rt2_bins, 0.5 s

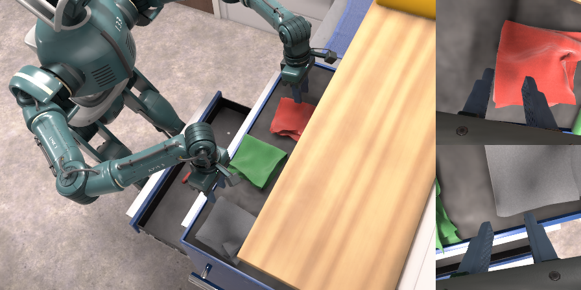R 571 -203 454, 11 -10 -99, -1 -100 9, 37. L 637 161 455, 18 -10 -98, 1 -99 10, 34. Base. Camera 886 -516 1417, -34 38 -86, 86 49 -12

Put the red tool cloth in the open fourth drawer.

0 167 133 117 125 130 129 168 132 134 127 128 128 126 176 128 128 128
